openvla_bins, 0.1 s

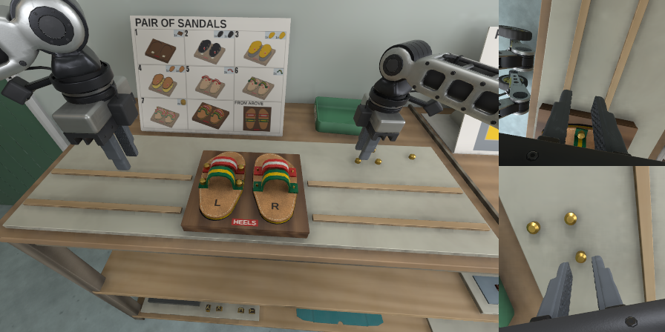R 273 -38 554, 0 70 71, -7 71 -70, 24. L -215 -17 402, 0 69 72, 5 -72 69, 24. Base. Head 3 46. Camera 424, 0 -70 -72

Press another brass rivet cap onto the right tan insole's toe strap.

128 129 129 128 128 128 56 128 128 128 128 128 128 55 128 128 128 128 128
